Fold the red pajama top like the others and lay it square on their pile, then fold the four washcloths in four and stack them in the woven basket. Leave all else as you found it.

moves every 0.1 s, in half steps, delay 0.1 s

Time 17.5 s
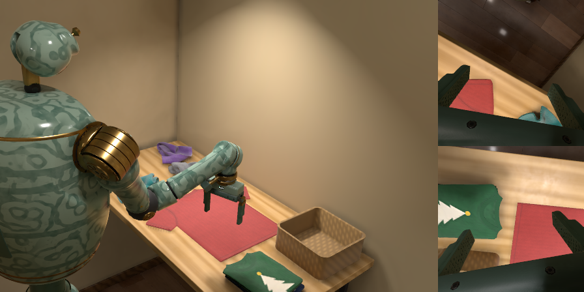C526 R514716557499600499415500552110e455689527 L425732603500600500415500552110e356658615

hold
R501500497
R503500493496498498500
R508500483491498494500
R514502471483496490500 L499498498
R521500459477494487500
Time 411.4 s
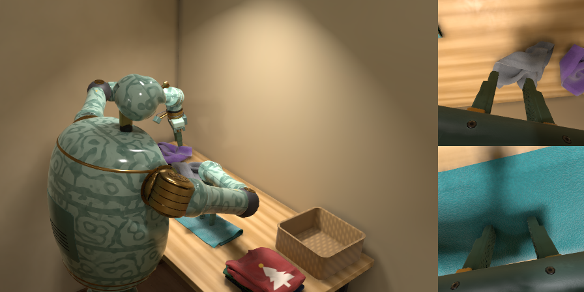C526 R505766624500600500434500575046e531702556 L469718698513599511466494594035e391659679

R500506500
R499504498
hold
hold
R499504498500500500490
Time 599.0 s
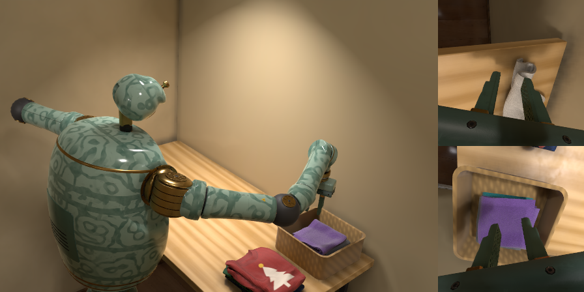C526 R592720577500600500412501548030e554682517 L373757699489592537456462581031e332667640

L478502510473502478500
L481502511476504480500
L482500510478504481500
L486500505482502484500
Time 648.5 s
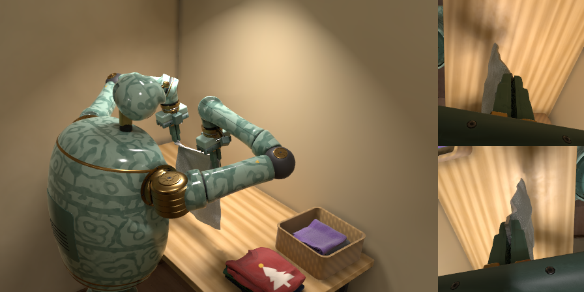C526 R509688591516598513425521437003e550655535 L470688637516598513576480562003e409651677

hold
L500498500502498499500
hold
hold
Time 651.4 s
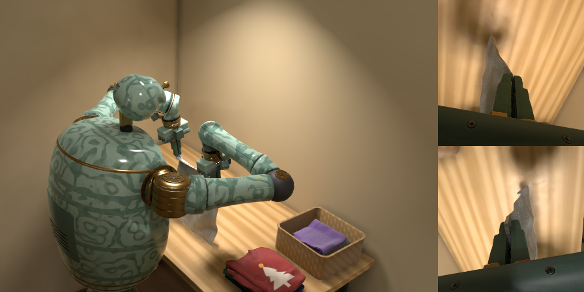C526 R511710593515598513425520437003e551674535 L473705640516598513575479563003e410663679

R531530527e494542499 L535532530
R532528529e493540500 L536530531
R532526529e491538501 L536528531
R532526529502500499500e491538501 L536528531
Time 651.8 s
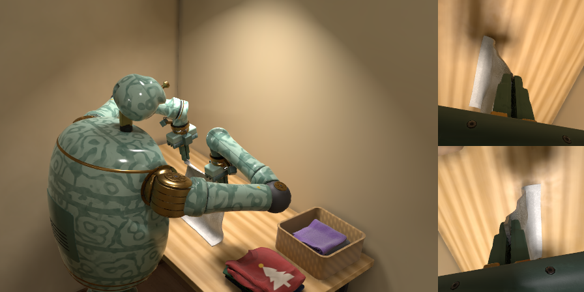C526 R518717598516598513425520437003e550684534 L481712647516598513575479563003e413670679

R532526529e489536502 L536528531
R532526529e489534505 L536530531
R534528528e486538505 L535530530
R532528529 L535530530
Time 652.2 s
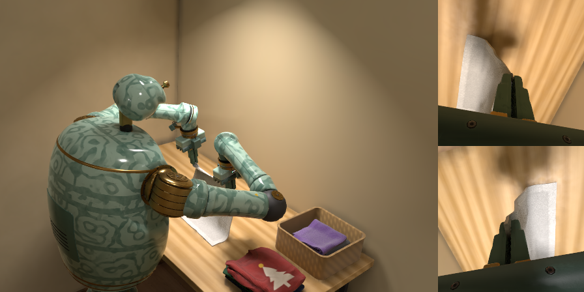C526 R526724605516598513425520438003e548692535 L489719654516598513575479563003e416677678

R531528527 L535530530
R531528527 L535532530
R532528529 L535532530
R532530529 L534532528
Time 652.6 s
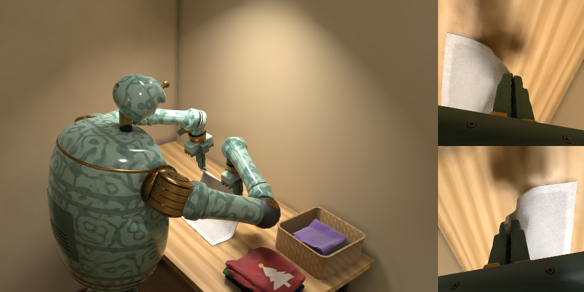C526 R533731611516598512425520438003e544699537 L496726660516598513575479563003e420682677

R531530527504500499500 L532532529
R531530527 L535534530
R532530529503500498500e479526515 L536536531503500498500
R537534533504500495500 L540540533505500497500
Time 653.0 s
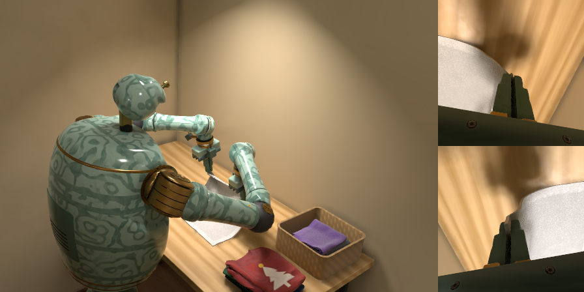C526 R540738616516598513424520438003e540705540 L504734667516598513575480563003e425688674

R538538535505500494500 L541544535504498495500
R537536533505500494500 L538542535505498494500
R532532529505498494500 L535538530505500494500
R524520520505498494500 L524524520504500495500
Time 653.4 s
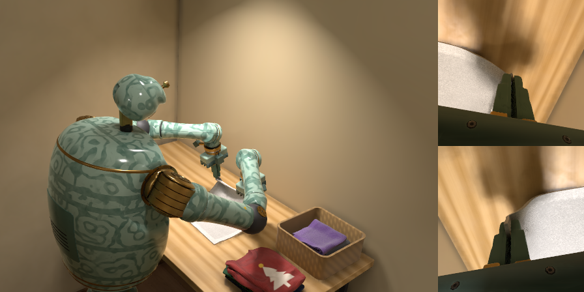C526 R548747623518597515425524438003e536709544 L513744674518597516574476563003e430693670

R511506509505500497500 L510508508504500495500
R494492495 L489488491503500498500
R478482481500500500500 L471472476
R468480474 L461466468498500501500
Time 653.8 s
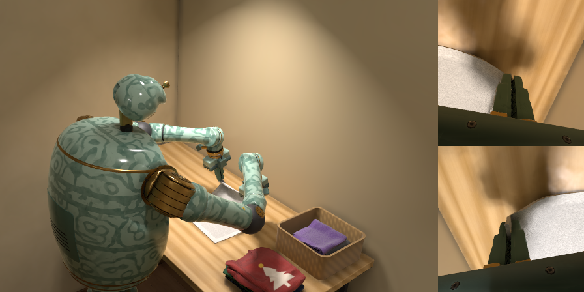C526 R551749625521596517426527439003e535710544 L515747676521596518574473562003e431695669

R466482472498500501500 L457468466
R470486474 L461476468
R473490478 L467484469
R475492478500500500500 L471490471500500500500
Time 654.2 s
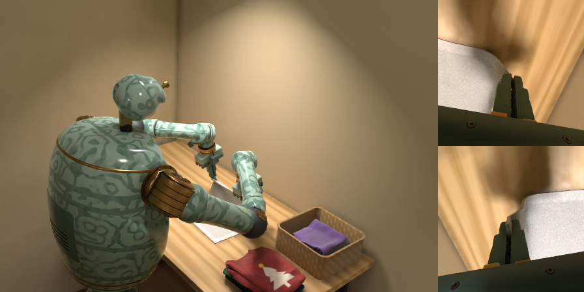C526 R544746620521596517426527439003e537710540 L506741669521596518574473562003e424693673

R476494480502500499500 L471490476502500499500
R478494481 L473492478
R479496483 L475494478502500499500
R482498484502498499500 L478496481
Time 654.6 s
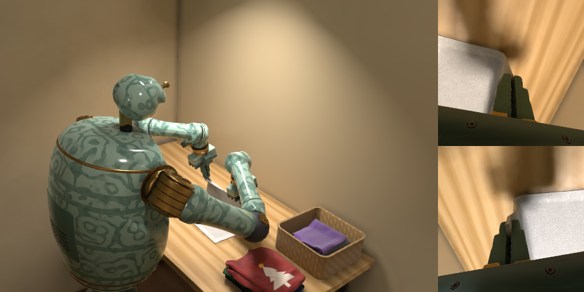C526 R539744616522596518426528439003e538711536 L500739664521596518574472561003e419692675

R483498485 L479498483
R487498487 L484498484499500498500
R489498491 L487498487
R491498494
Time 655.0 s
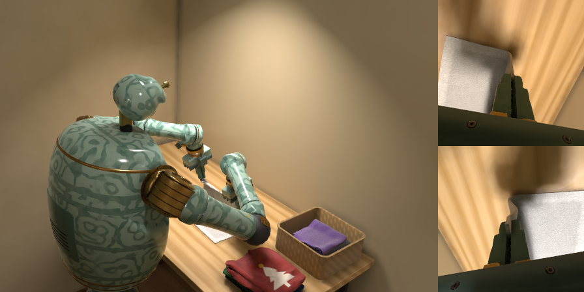C526 R536744613522596519426529439003e539712534 L496738660522596519574471561003e416691675

L496500498
hold
L499500498502498499500
hold
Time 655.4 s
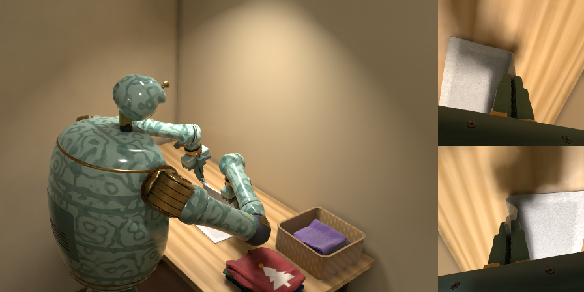C526 R534744612522596519426529439003e539712533 L495738659522596518574471561003e415691676

L500498500
hold
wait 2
L502498499
hold
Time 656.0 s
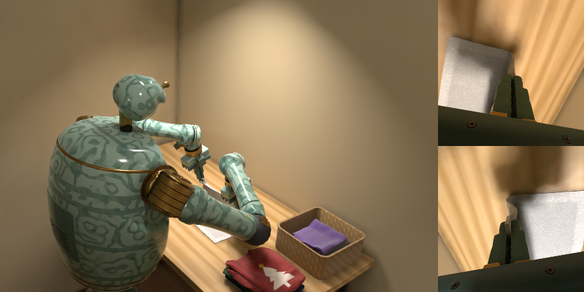C526 R534744612522596519426529439003e539712533 L495738659522596519573470562003e416691676

R500498500502500499500
hold
hold
R494502495501502497500e496508498 L497504499502502499500
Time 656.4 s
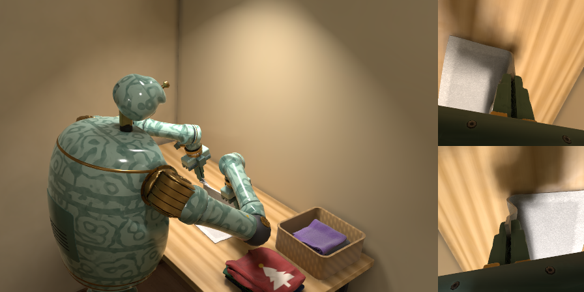C526 R535744612522596519426529439003e539712533 L495738659522596519573470562003e416691676

R489502491e495510496 L496510498
R482502488502502496500 L492514496502504496500
R479506483504504495500 L491516494504504495500
R475510481504504492500 L488522493504504495500
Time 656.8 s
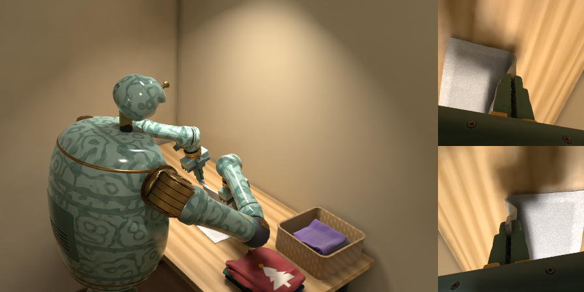C526 R532744611524595520426531440003e538713532 L494740659524595520574469560003e414693675

R473512482504504492500 L484524491504504495500
R474516484507504493500 L482526491505504494500
R474518484507504493500 L479526487505504494500
R474520484506504491500 L478526486504504492500
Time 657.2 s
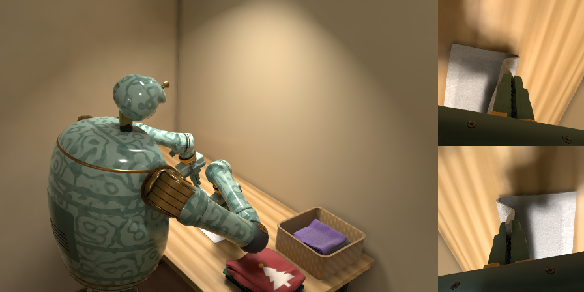C526 R527748607531592523426538444003e537717529 L491746657529593522574464556003e410696675

R477524484506502491500 L478526486506504491500
R479524487506502491500 L478526486507504493500
R481524486506504491500 L479528487505504494500
R482528488506504491500 L480530489505502494500
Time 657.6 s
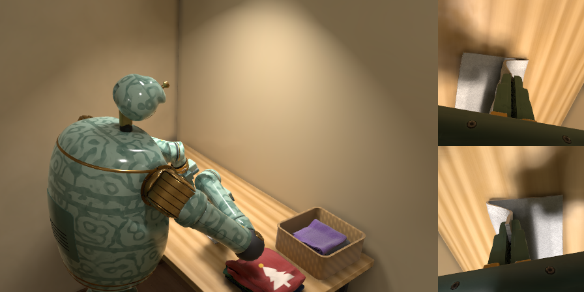C526 R522753604537589526428546448003e534721526 L487752654534591525574457553003e404700674

R485528489507502493500 L483530490505502494500
R487526492505500494500 L487526492504502495500
R491522494504500495500 L490524492504500495500
R492518496502500496500 L492520496502500496500
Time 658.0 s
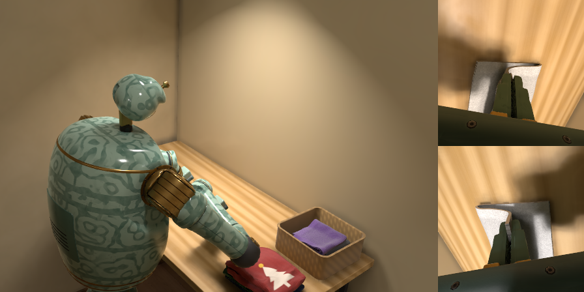C526 R518759602543585529430552451003e531725523 L483759652539588527573453550003e399704672

R495514496502500496500 L496516498502500496500
R499508498 L497508499
hold
hold
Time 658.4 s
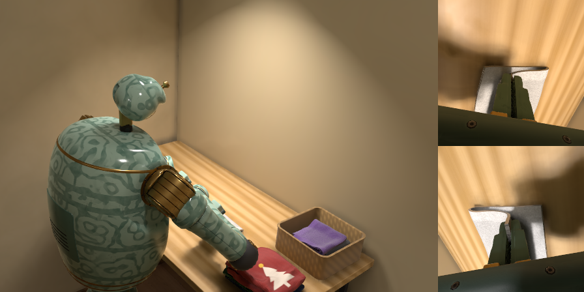C526 R517762601545584531431555452003e530726522 L482762651541587529571450549003e397706671

hold
L503500505
L507502507
L508502509
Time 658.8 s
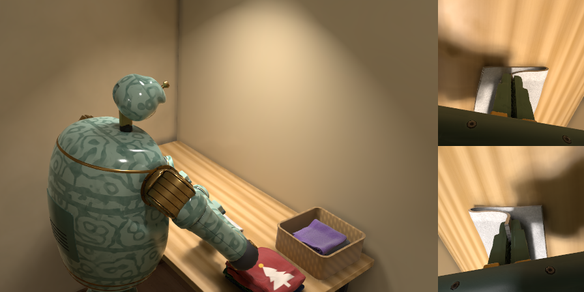C526 R518762601545584530431554452003e530726522 L483762652541587529571450549003e397706671

L508500509
hold
hold
L500500500
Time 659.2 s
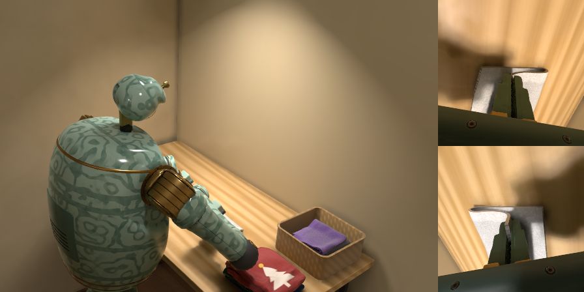C526 R517762601545584530431554452003e530726522 L484763653541587529571450549003e398706671

hold
R499498498500500500521 L500500500500500500521
hold
hold
hold
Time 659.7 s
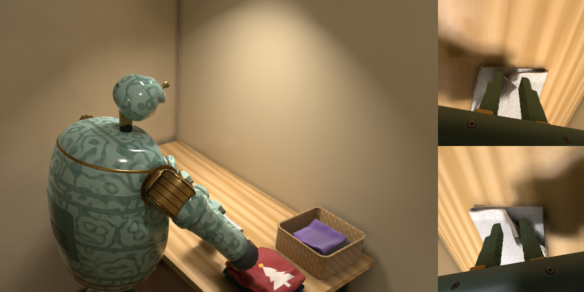C526 R517762601545584530431554452024e530726522 L484763653541587528571450549024e398706671

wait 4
L499498498
R496498498 L495498496
R493496493 L492496496
R489494491 L491494494
R486494490501500502500 L489492491
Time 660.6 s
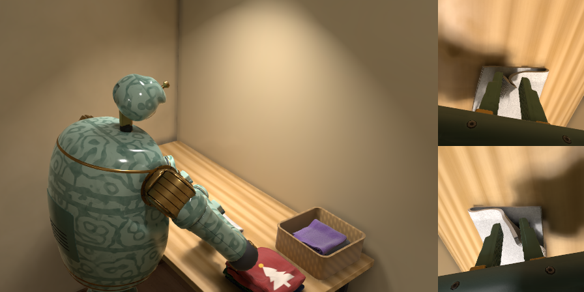C526 R517762600545584530431554452024e529727522 L483762652541587528571450549024e398706671

R485492489 L486492490
R484490487499500503500 L482492488498500501500
R480490485498500504500 L480490485498500504500
R476490483496500505500 L476488483496500505500
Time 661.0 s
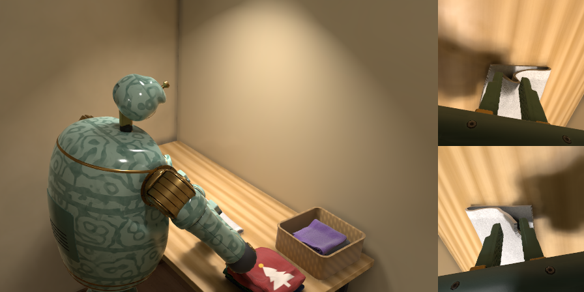C526 R513760598544584531430554452024e528728521 L480761650541587528571450549024e396705672

R476486483495500506500 L476486483496500505500
R477486484495502506500 L474484484496500505500
R484484491497510509500 L479482487495500506500
R490482500499518513500 L484482494496500508500
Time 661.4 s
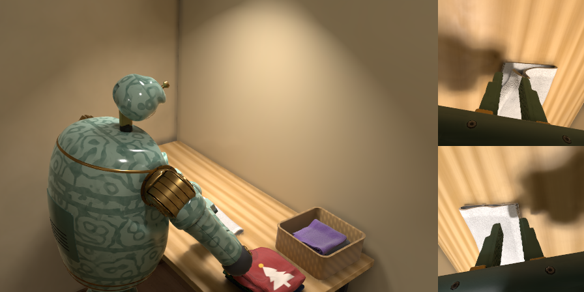C526 R508758594540587528428549451024e525731521 L475758647538589526573455551024e394704672

R492480506500526514500e499494527 L483478504496498508500
R491478508501530516500e528468541 L481476508496498508500
R491476511501532516500e542452547 L480476509496498508500
R489476512500532517500e542444547 L477474513496498508500
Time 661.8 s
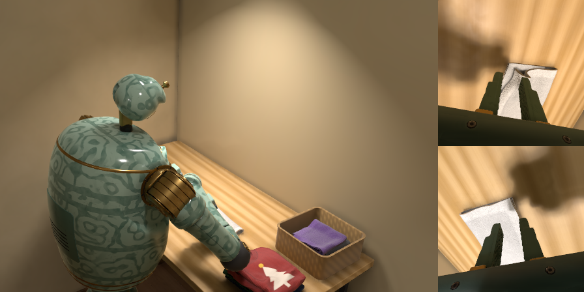C526 R506753595534591522415540465024e526729527 L471753647532592523575461553024e393700674

R489476515501532519500e542438544 L476472519496498508500
R489476515502532518500e540434541 L476472519496498508500
R487476516502532518500e532436536 L476472519496498508500
R488478518502532518500e520450530 L477472520496498508500
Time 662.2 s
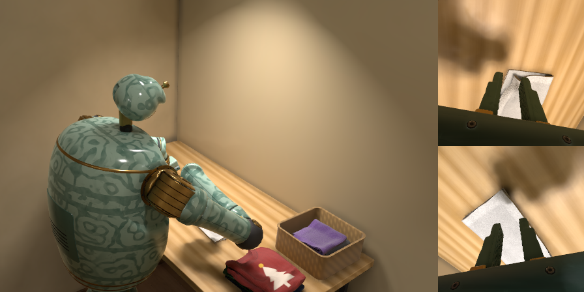C526 R503748599527595516405529489024e535715537 L466747650526594520577467555024e388694676

R490482517501530516500e509470523 L477474520496498508500
R490486517500530514500e502482521 L479478519495498506500
R492488517501528512500e499484520 L482478520496498505500
R492488517498526508500e497482521 L482478520498498504500
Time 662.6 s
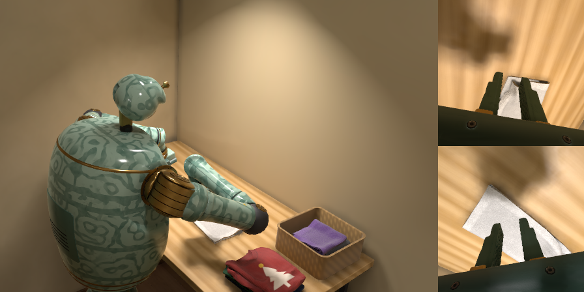C526 R501744603519598512402517513024e537707543 L461742655521596517577473557024e384688676

R492488517498526508500e496482522 L481478522498498504500
R494488516498528508500e497482521 L480478521497498502500
R495490518497528507500e496484519 L480478521497498502500
R495490518497526507500 L481480522498498504500
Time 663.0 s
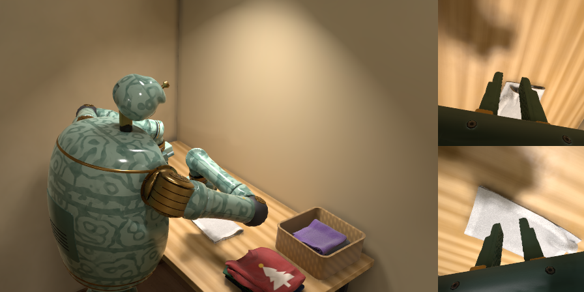C526 R500742607514599508406511533024e537703547 L457737660519597515577476559024e378684676

R494490519498526508500 L481480522496498505500
R495492521498526508500 L481480522
R497492521500526507500 L481480522498500504500
R496492519500524507500 L480482521496498505500
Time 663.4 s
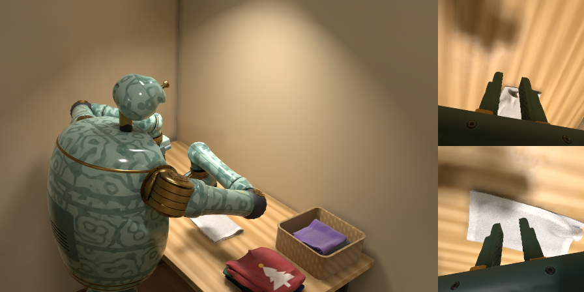C526 R499740611509599504414506551024e536699552 L453732665516598513577480561024e374680675

R497494517497522507500 L482484520
R499496516497520507500 L485486520498498501500
R497496517499518506500 L485488517497498502500
R497496514501518504500e492502510 L487488516
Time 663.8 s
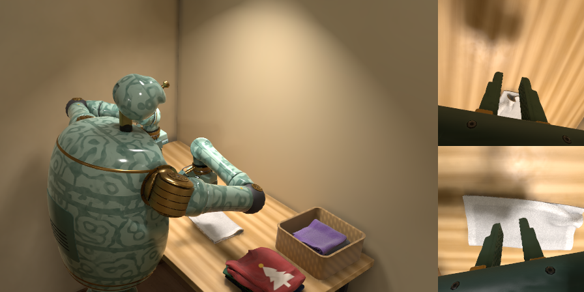C526 R498739615504600501425503566024e535697555 L449729669513599510577483562024e370677674

R499498513499516503500 L490490514499500503500
R500500510499512503500 L491492511499500503500
R498498508499510503500 L491492511499498503500
R497498507499508503500 L493492507
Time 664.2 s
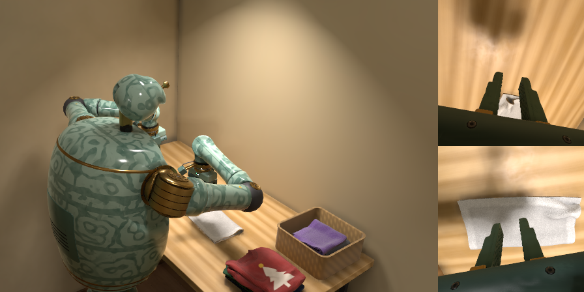C526 R498738618502600500433501574024e534697556 L446727673512599509577485562024e368676673

L496496505
R501500502501502502500
hold
hold
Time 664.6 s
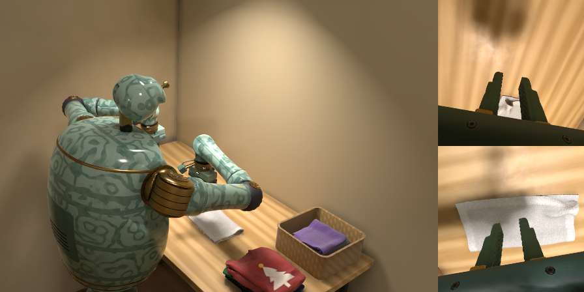C526 R498738620500600500436500577024e533697557 L445726674511599509576486563024e367675673

R506518505500502500522
R513540515499504498500
R519558524499506498500
R524568527502508499500e470550499
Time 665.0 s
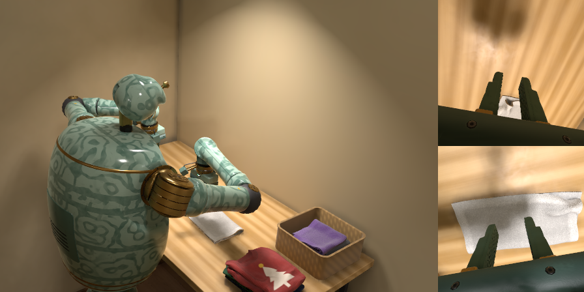C526 R499743621500600500437500578046e532700557 L445726674511599509576486563024e367675673

R525572529502508499500
R524572527502508499500
R520560525502506499500
R515546519502506499500
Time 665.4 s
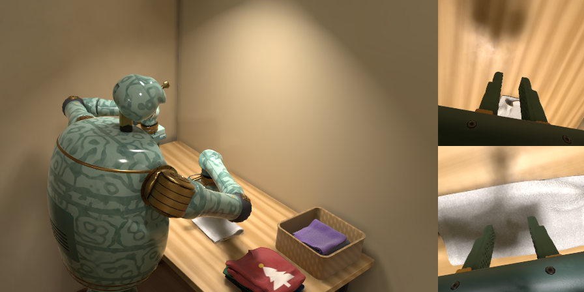C526 R505758627500600499442501582046e525709558 L445726674511599509576486563024e367675673

R510524510
hold
R500500500
hold
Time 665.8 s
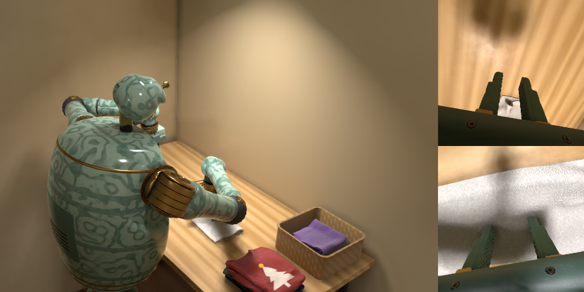C526 R507765630500600499445501583046e522711559 L445726674511599509576486563024e367675673

hold
R500500500
R499504498
R497506499
